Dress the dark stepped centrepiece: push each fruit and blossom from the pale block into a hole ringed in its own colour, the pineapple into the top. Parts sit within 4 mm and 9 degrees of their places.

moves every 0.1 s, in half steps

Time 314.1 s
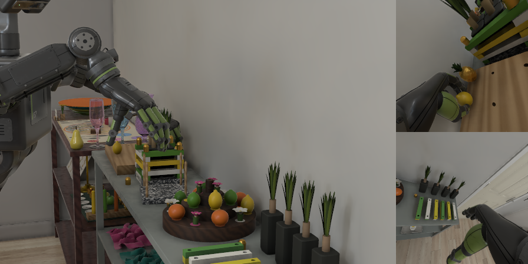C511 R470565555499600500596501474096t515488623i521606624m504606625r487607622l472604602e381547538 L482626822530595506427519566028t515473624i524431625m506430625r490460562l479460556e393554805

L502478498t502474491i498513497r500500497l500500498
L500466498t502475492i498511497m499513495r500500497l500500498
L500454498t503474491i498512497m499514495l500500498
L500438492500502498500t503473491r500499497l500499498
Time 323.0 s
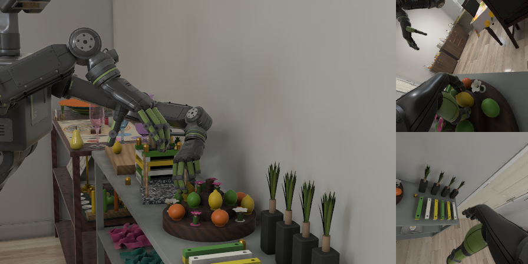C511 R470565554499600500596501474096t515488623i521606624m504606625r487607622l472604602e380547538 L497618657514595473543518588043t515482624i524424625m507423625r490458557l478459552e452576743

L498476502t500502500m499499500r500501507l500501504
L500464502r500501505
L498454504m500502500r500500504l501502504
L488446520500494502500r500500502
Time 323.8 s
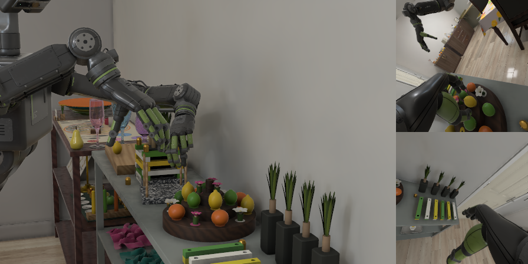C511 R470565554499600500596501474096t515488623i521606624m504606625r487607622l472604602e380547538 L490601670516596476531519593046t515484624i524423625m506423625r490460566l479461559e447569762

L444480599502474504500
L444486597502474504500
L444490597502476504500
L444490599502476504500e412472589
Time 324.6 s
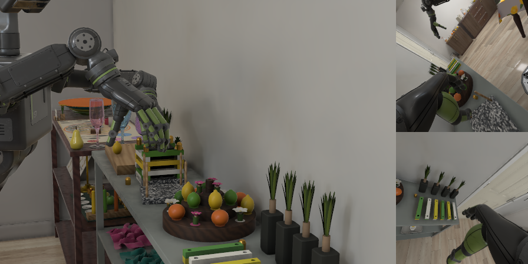C511 R470565554499600500596501474096t515488623i521606624m504606625r487607622l472604602e380547538 L467597712519597485493517598046t515484624i524423625m506423625r490460566l479461559e409558799

L446500601502478504500
L446500601502478504500
L446500599502478502500
L446500599502478502500e378440504
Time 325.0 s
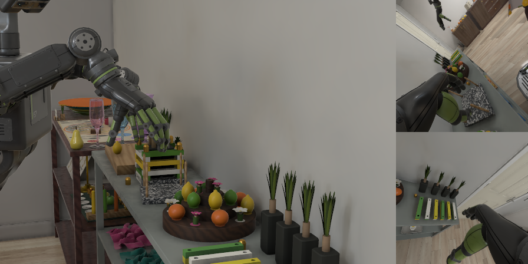C511 R470565554499600500596501474096t515488623i521606624m504606625r487607622l472604602e380547538 L456598731520597489478516596046t515484624i524423625m506423625r490460566l479461559e383546806

L446502601502478504500e382446492
L448502601502478504500
L450504601502478504500
L452502603502478502500
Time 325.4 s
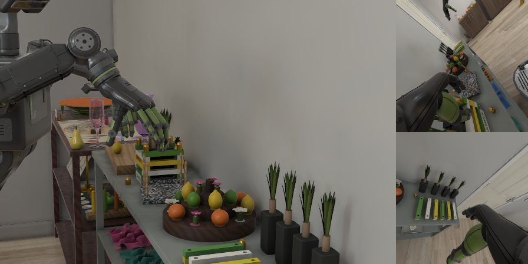C511 R469565554499600500596501474096t515488623i521606624m504606625r487607622l472604602e380547538 L445598752519598493462514592046t515484624i524423625m506423625r490460566l479461559e359535802

L452502603502478502500
L456502603502480504500
L462500605502480504500
L476500610502480504500
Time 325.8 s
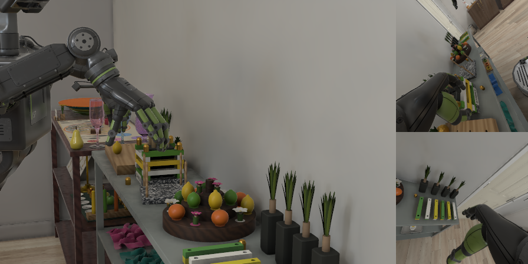C511 R469565554499600500596501474096t515488623i521606624m504606625r487607622l472604602e380547538 L434599777519598497447513584046t515484624i524423625m506423625r490460566l479461559e344533796

L488500612502480504500
L496504612502482504500
L496506610502482504500
L492512610504482504500
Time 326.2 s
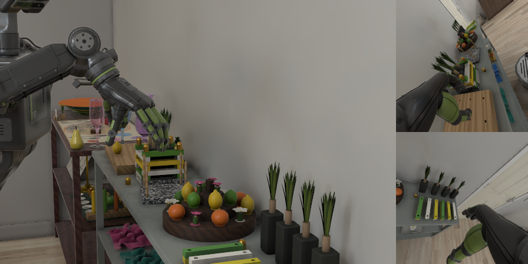C511 R469565554499600500596501474096t515488623i521606624m504606625r487607622l472604602e380547538 L431599802517599500435511575046t515484624i524423625m506423625r490460566l479461559e344535797

L488518608504482502500
L488528598502482502500
L489538586502484502500
L491546560502490502500
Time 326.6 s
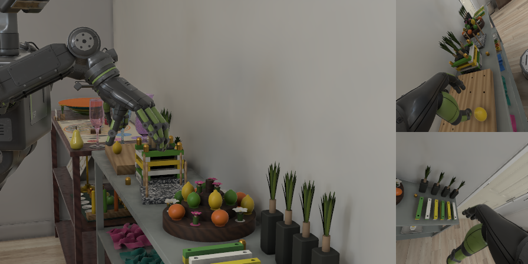C511 R469565554499600500596501474096t515488623i521606624m504606625r487607622l472604602e380547538 L429604821515599502427510567046t515484624i524423625m506423625r490460566l479461559e348539799

L495546532
L498538512
L500528502502498500500e502516502
L500516498e500514502
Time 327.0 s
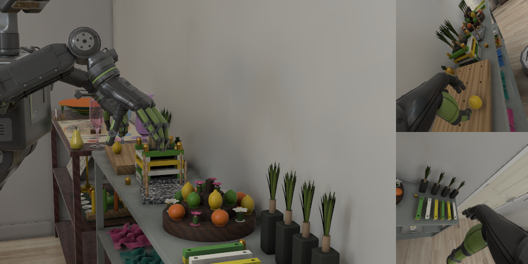C511 R469565554499600500596501474096t515488623i521606624m504606625r487607622l472604602e381547538 L428614828515599503424509565046t515484624i524423625m506423625r490460566l479461559e351543801

L500508498e498508500
L500504498
hold
hold
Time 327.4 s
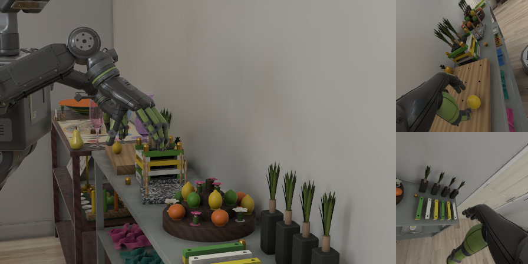C511 R469565554499600500596501474096t515488623i521606624m504606625r487607622l472604602e381547538 L428616827515599504424509564046t515484624i524423625m506423625r490460566l479461559e351544801

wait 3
L502498498
hold
L502498498
hold
hold
L500510498
L500522498
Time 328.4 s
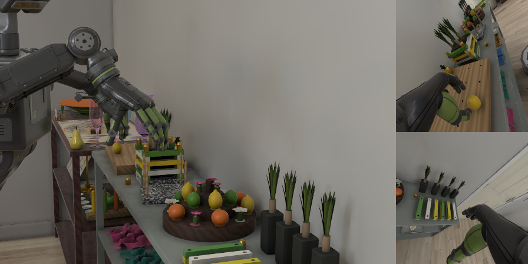C511 R469565554499600500596501474096t515488623i521606624m504606625r487607622l472604602e381547538 L428617827515599504424509564046t515484624i524423625m506423625r490460566l479461559e351544801

L500532500
L500536500
L500532500e504522504
L502522498e502520502
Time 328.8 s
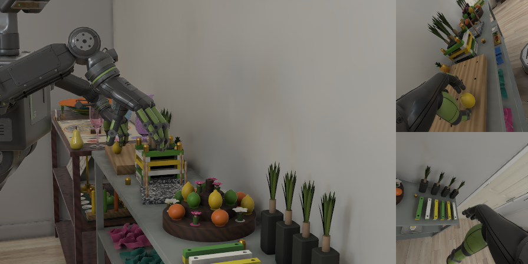C511 R469565554499600500596501474096t515488623i521606624m504606625r487607622l472604602e380547538 L428624827515599503424509564046t515484624i524423625m506423625r490460566l479461559e353547802

L502512498e502514498
L500506500
hold
hold
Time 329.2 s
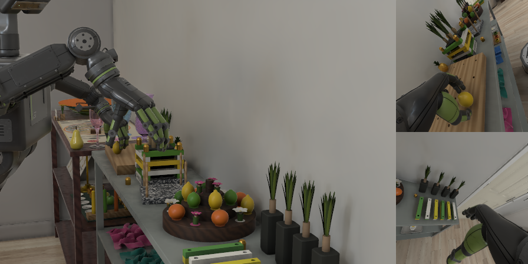C511 R469565554499600500596501474096t515488623i521606624m504606625r487607622l472604602e381548538 L428626827515599503424509564046t515484624i524423625m506423625r490460566l479461559e353549802

L500498498
hold
Lt500494500i500505500m500506500
L500498500500502500500t500488500i500511500m500512500
Li500511500
Lt501496500i499501500m500502499
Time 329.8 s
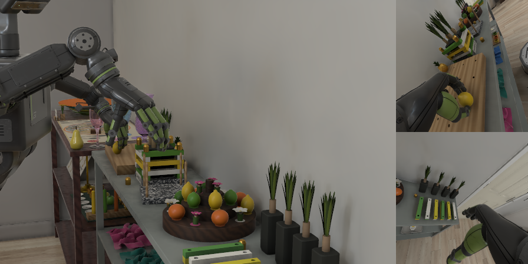C511 R469565554499600500596501474096t515488623i521606624m504606625r487607622l472604602e381548538 L428626827515599503425509565031t515477624i524431625m506431626r490460566l479461559e353549802

Lt502482495i498506498m499507496r500500498l500500499
Lt504467487i498514495m499514493r500500497l501500497
Lt504462483i498519494m499518492
Lt503464484i498519494m500518492r500500497l501499497
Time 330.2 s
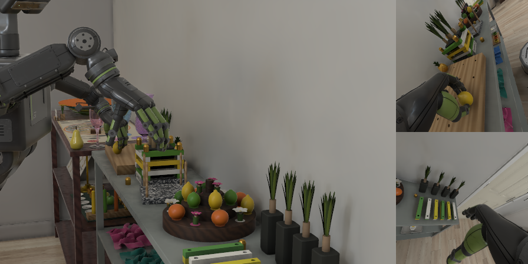C511 R469565554499600500596501474096t515488623i521606624m504606625r487607622l472604602e381548538 L428626827515599503425509565027t516473623i524430625m506431625r490460563l479461557e353549802

Lt503464485i497521494m500520492r500500497l501499498
L502490498l500500498
L502480498t503465485i497520494r500500497l500500498
L502468498t502468487i498518495m499517493l500500498
